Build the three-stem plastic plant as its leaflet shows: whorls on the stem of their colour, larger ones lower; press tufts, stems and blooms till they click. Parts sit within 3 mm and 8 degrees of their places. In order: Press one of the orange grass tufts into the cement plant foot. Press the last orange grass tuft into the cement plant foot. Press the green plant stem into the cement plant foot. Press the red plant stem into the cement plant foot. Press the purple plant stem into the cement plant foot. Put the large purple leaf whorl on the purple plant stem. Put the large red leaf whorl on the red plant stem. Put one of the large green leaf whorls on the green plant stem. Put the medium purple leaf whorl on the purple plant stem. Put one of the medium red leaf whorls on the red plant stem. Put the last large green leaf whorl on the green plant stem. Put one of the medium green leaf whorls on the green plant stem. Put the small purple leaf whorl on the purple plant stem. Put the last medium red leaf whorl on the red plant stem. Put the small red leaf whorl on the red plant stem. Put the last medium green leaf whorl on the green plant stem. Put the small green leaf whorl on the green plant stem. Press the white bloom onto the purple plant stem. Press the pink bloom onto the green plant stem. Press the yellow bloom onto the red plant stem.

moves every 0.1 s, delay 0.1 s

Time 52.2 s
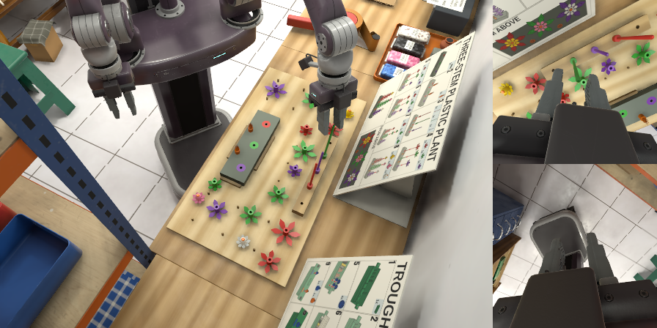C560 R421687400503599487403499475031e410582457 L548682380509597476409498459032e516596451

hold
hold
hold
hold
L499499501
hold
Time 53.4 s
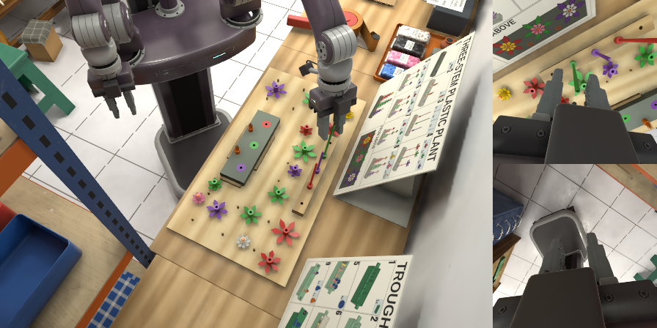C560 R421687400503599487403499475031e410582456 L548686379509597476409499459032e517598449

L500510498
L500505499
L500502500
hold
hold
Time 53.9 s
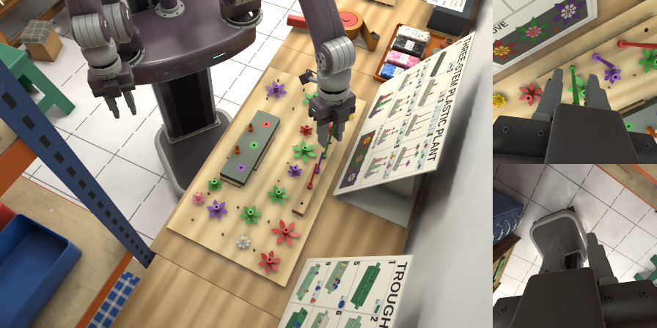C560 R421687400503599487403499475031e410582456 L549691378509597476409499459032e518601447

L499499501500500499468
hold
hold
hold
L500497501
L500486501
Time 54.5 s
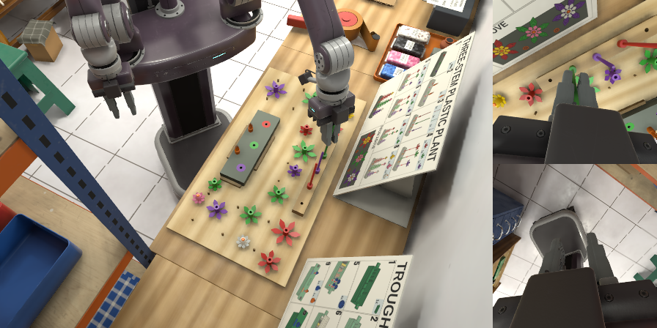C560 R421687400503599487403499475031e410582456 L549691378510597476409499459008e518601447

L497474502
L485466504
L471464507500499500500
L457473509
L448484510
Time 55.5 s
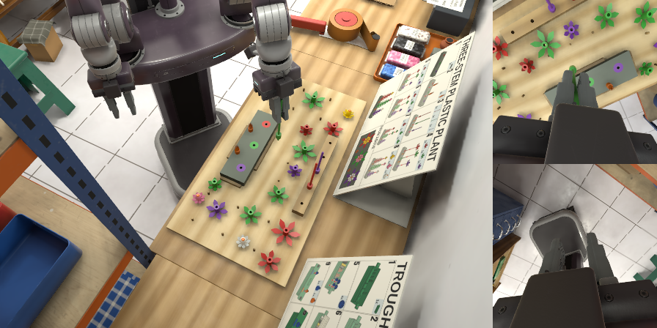C560 R421687400503599487403499475031e410582456 L515677385511596476409500458008e501589460

L473519506
L487516503
L496511502500500501500
hold
L500501501
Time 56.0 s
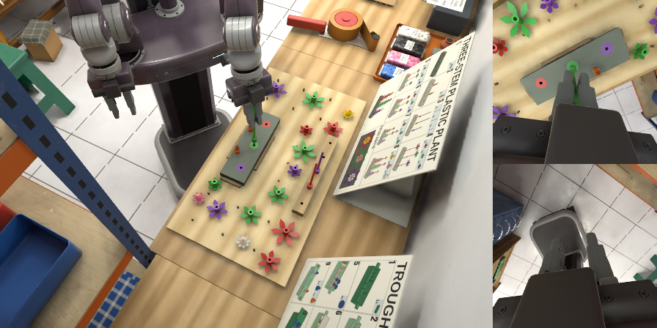C560 R421687400503599487403499475031e410582456 L503685388511597476409500458008e497590459

hold
hold
L500501500
L500503499
L500505500
L500506501
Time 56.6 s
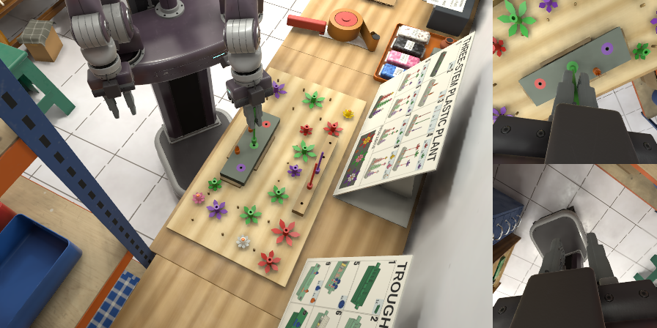C560 R421687400503599487403499475031e410582456 L503686388510597476409499458008e497590458

L500504501
hold
hold
L500504501
L500509501
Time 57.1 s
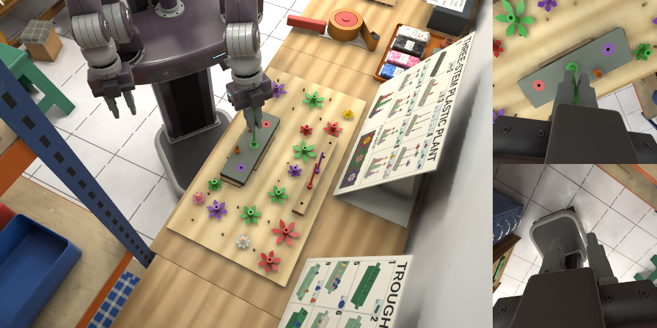C560 R421687400503599487403499475031e410582456 L503688388510597476409499458008e497591458

L501511501
L500510501
L500511502
L501509501
L501505501
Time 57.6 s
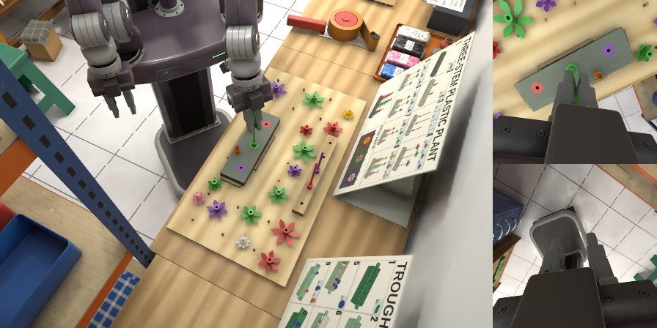C560 R421687400503599487403499475031e410582456 L503690388511596475409499458009e497592456

L500501501
L500499501
L500497501
hold
hold
L500497500500500500524
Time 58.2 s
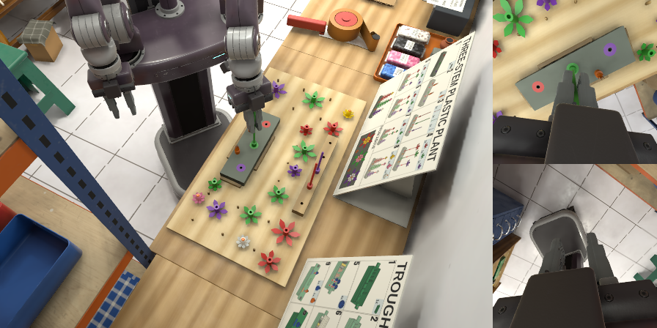C560 R421687400503599487403499475031e410582457 L503690388510597477409500458008e497592457

hold
hold
hold
L500493501
L500482502500501500500
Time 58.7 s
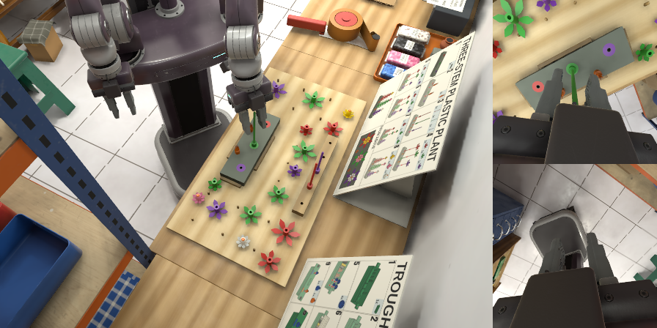C560 R421687400503599487403499475031e410582456 L503689388510597476409499458032e497592457

L501469501500503500500
L502459500500503500500
L507455494500502500500
L516456487500502500500
L526467479500502500500
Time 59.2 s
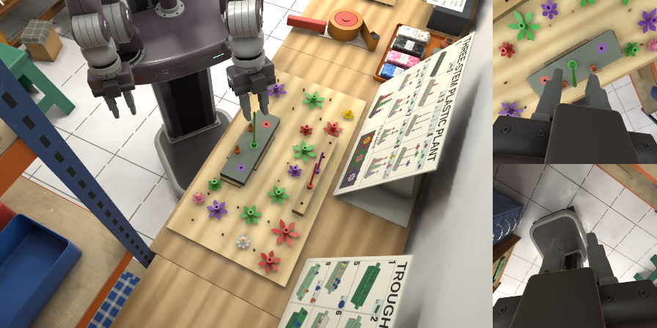C560 R421687400503599487403499475031e410582456 L504673387509597476408499462032e497587463

L535481472500503500500
L539496468
L540508468500502500500
L538518469500502500500
L535525471499503499500
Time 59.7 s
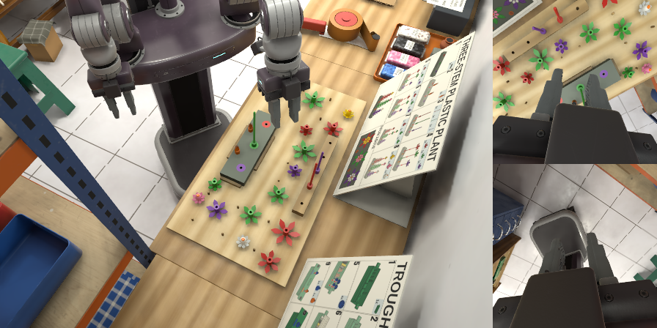C560 R421687400503599487403499475031e410582457 L520665372507597476406498466032e504593452

L531532475
L526538480499502499500
L519538486499503499500
L511532492
L505521497499502499500
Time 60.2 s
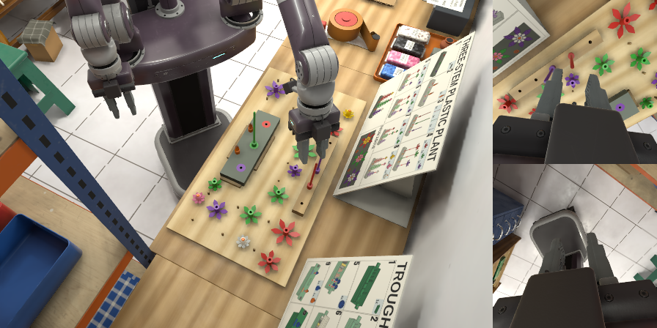C560 R421687400503599487403499475031e410582457 L535682359506597476404499471032e513606437

L501510500
hold
hold
hold
L501508499
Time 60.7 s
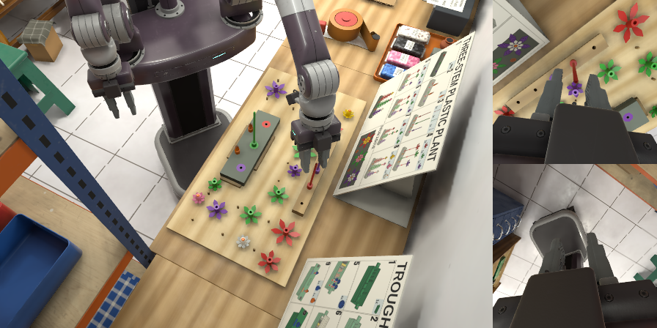C560 R421687400503599487403499475031e410582457 L536687358507597475404499472032e514609436

L501517497
L501520496
L501517496
L501510498
L501506500
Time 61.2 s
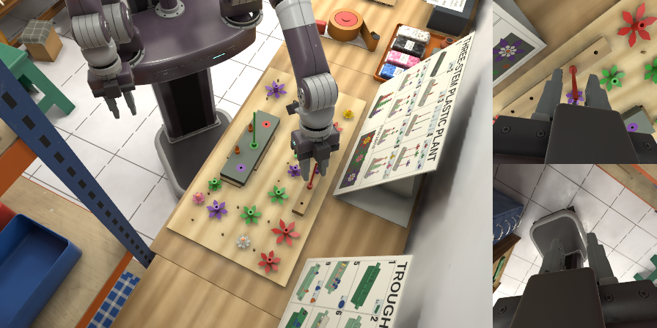C560 R421687400503599487403499475031e410582456 L536694356507597475404499472032e515613433

hold
hold
hold
L499499501500500500468
hold
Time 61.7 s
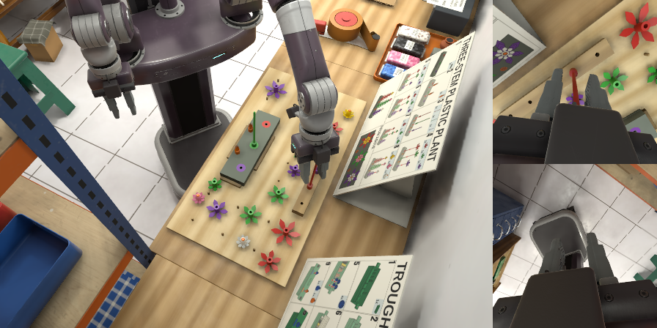C560 R421687400503599487403499475031e410582457 L537697356507597475404499472032e515614432

hold
hold
L500493501
L500481501
L500470501
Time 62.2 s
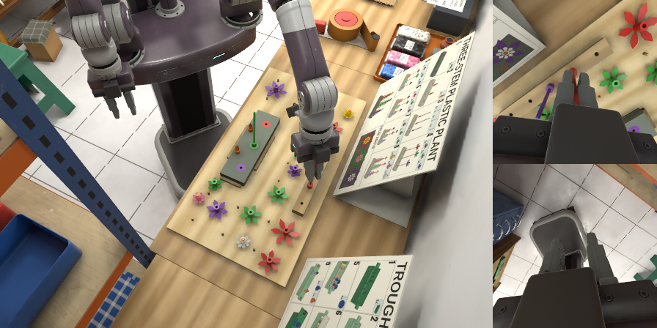C560 R421687400503599487403499475031e410582457 L537695356507597475404499472008e515613432

L499462502
L495465510
L488477523
L481490534
L477497542
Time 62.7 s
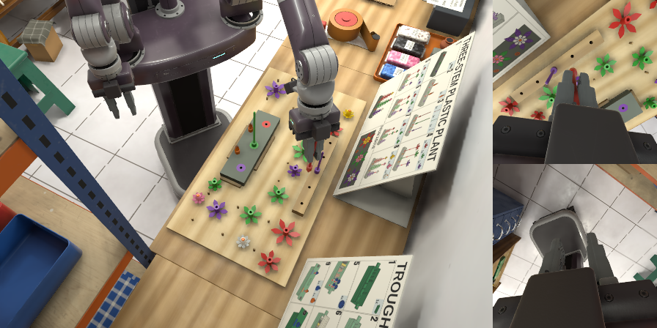C560 R421687400503599487403499475031e410582457 L534680362507596474404499472008e512604439

L476502546501499501500
L475505547
L475508546
L475509546
L476511546
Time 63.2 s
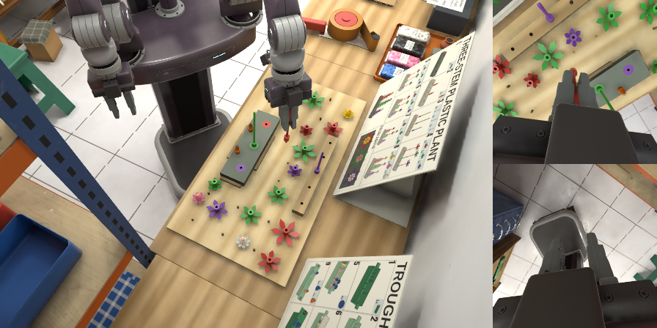C560 R421687400503599487403499475031e410582456 L522682385507596474404499471008e505592457

L476513545e489487526
L480513538
L485513528
L490512518
L496510508
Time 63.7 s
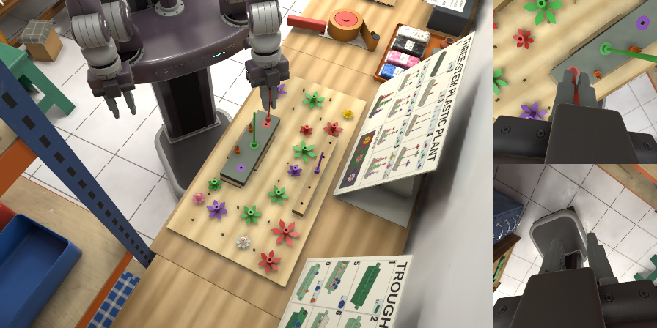C560 R421687400503599487403499475031e410581455 L512689404507596475404499471008e500586469

L499507502
hold
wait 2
L500501501
L500503500
L500505500
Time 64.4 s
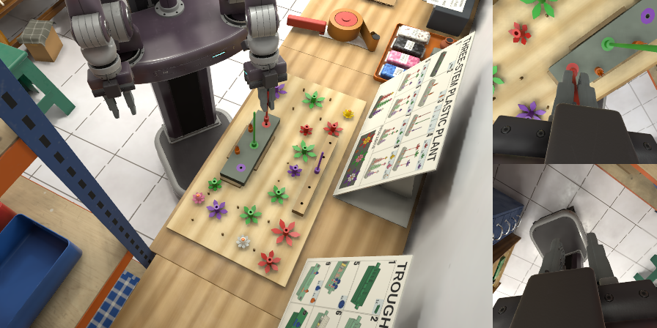C560 R421687400503599487403499475031e410581456 L512691405507597475404499471008e500587469

L500506500
L500504501
hold
hold
hold
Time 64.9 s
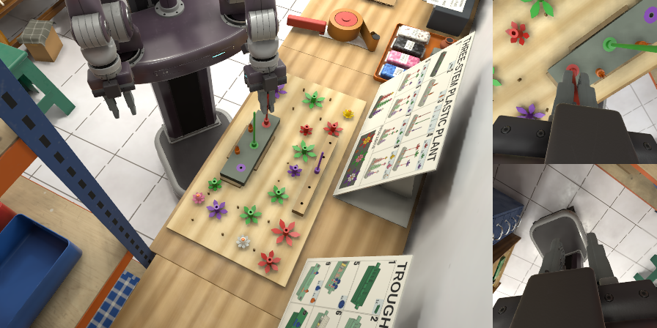C560 R421687400503599487403499475031e410581456 L512694405507597475404499471008e500588467

L500504500
L500509500
L500511501
L500510501
L500510502
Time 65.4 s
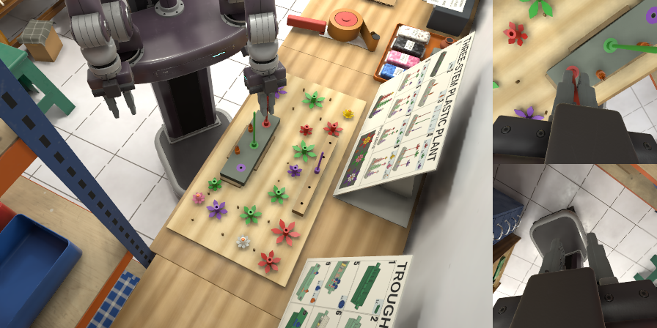C560 R421687400503599487403499475031e410581456 L512696405507596474404499471009e501588466

L500509501
L500505501
L500500501
L500498501
L500497501
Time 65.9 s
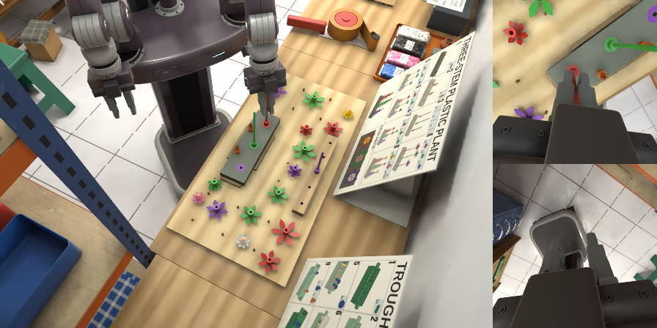C560 R421687400503599487403499475031e410581456 L512696405507597475404499471008e501588466

L500496500
hold
hold
hold
L500499501
L500500501499500500524
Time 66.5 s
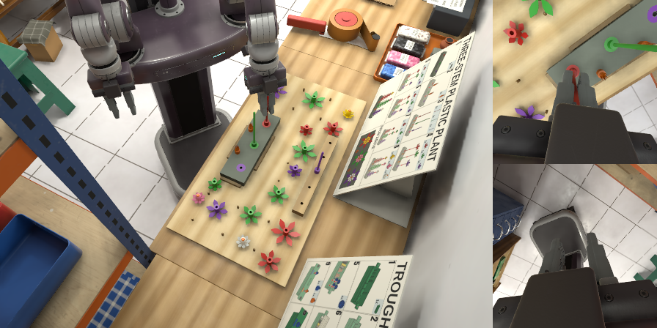C560 R421687400503599487403499475031e410581456 L512696405507597475404499471008e501588466

hold
hold
hold
L500498501
L500487501500502500500
